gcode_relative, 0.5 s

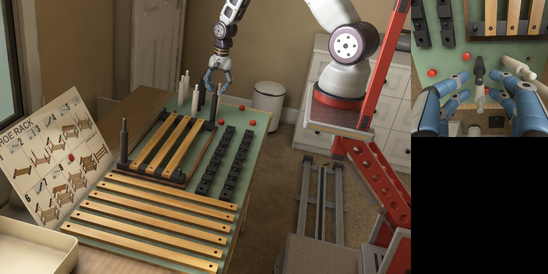R 635 -231 159, 0 0 -100, 100 0 0, 33, tips 18 -24 146, 18 24 147, -18 24 147, -18 -24 146. Base. Camera 327 1425 855, 17 -86 -49, -96 -25 11

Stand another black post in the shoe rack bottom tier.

G91 G1 X0.0 Y0.1 Z-32.5 A0.0 B0.0 C0.0 S6.9
M100 (thumb) 0.0 8.9 0.0
M100 (index) 0.0 -7.9 -0.5
M100 (middle) 0.0 -7.0 0.1
M100 (ring) 0.0 8.0 0.0
